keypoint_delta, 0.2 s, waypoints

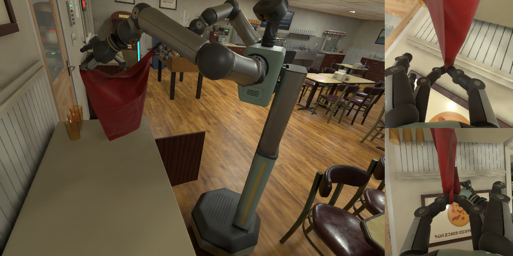R -153 146 938, -77 44 -46, 52 0 -86, 0, tips 0 -5 145, 23 89 140, 0 9 147, -23 78 145. L -391 206 758, -80 59 13, 15 40 -90, 0, tips 0 6 144, 23 -78 145, 0 -8 149, -23 -77 145. Camera 1562, 5 49 87, 99 -11 0

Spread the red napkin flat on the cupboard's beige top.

R500504499499498500504498493t500529481i500500500m500458469r500501500 L488487506493490482495495484t500473482i500500500m500546465r500499500
